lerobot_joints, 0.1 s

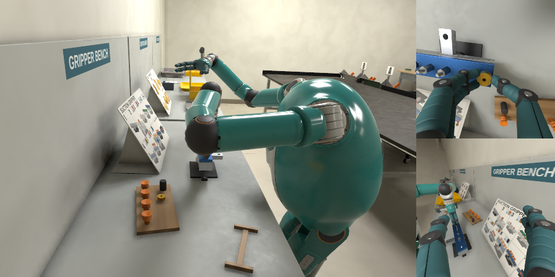R joints 53 59 9 79 -54 85 -140, 523 -285 378, 24 96 -13, 97 -24 3, 126, tips 0 -75 146, 12 74 147, -12 74 147. L joints 86 49 -59 120 -92 92 -163, 377 60 123, 4 -12 -99, -32 94 -13, 17, tips 0 17 145, 12 -17 146, -12 -17 146. Torso joints 469. Base. Camera 222 1000 536, 15 -93 -35, -98 -18 5
{"right_j1.pos": 53.5, "right_j2.pos": 58.7, "right_j3.pos": 9.5, "right_j4.pos": 78.9, "right_j5.pos": -53.7, "right_j6.pos": 85.1, "right_j7.pos": -139.7, "right_grip.pos": 100, "right_thumb_x.pos": 0.0, "right_thumb_y.pos": -74.9, "right_thumb_z.pos": 145.6, "right_index_x.pos": 11.5, "right_index_y.pos": 73.6, "right_index_z.pos": 146.7, "right_middle_x.pos": -11.5, "right_middle_y.pos": 73.6, "right_middle_z.pos": 146.7, "left_j1.pos": 86.3, "left_j2.pos": 49.2, "left_j3.pos": -59.3, "left_j4.pos": 120.4, "left_j5.pos": -91.6, "left_j6.pos": 92.0, "left_j7.pos": -163.1, "left_grip.pos": 14, "left_thumb_x.pos": 0.0, "left_thumb_y.pos": 17.0, "left_thumb_z.pos": 144.7, "left_index_x.pos": 11.5, "left_index_y.pos": -17.4, "left_index_z.pos": 145.9, "left_middle_x.pos": -11.5, "left_middle_y.pos": -17.3, "left_middle_z.pos": 146.4, "t1.pos": 468.7, "forward.pos": 0.0, "left.pos": 0.0, "turn_left.pos": 0.0}

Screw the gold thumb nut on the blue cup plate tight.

{"right_j1.pos": 53.4, "right_j2.pos": 58.7, "right_j3.pos": 9.5, "right_j4.pos": 78.9, "right_j5.pos": -53.7, "right_j6.pos": 85.1, "right_j7.pos": -139.7, "right_grip.pos": 100, "right_thumb_x.pos": 0.0, "right_thumb_y.pos": -74.9, "right_thumb_z.pos": 145.6, "right_index_x.pos": 11.5, "right_index_y.pos": 73.6, "right_index_z.pos": 146.8, "right_middle_x.pos": -11.5, "right_middle_y.pos": 73.6, "right_middle_z.pos": 146.8, "left_j1.pos": 86.3, "left_j2.pos": 49.4, "left_j3.pos": -58.9, "left_j4.pos": 120.4, "left_j5.pos": -91.1, "left_j6.pos": 91.9, "left_j7.pos": -160.2, "left_grip.pos": 14, "left_thumb_x.pos": 0.0, "left_thumb_y.pos": 18.0, "left_thumb_z.pos": 144.7, "left_index_x.pos": 11.5, "left_index_y.pos": -18.4, "left_index_z.pos": 145.9, "left_middle_x.pos": -11.5, "left_middle_y.pos": -18.3, "left_middle_z.pos": 146.4, "t1.pos": 468.7, "forward.pos": -0.1, "left.pos": -0.1, "turn_left.pos": 0.0}
